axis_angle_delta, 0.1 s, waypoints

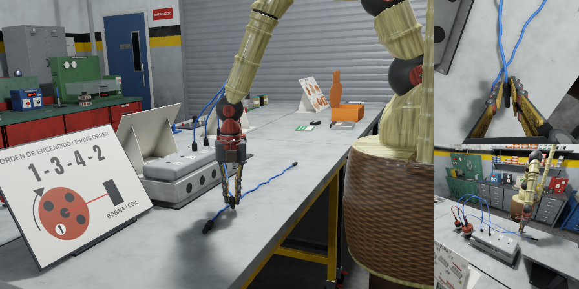R 507 180 49, 3 -3 -100, -83 -55 -1, 18. Base. Camera -94 1177 480, 53 -82 -22, -84 -54 -4

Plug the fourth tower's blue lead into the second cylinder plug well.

position: 1.6 -0.9 5.1; rotation: -0.82 -0.51 0.25 9.9; gripper: 0.0
base: 0.0 -0.1 0.0
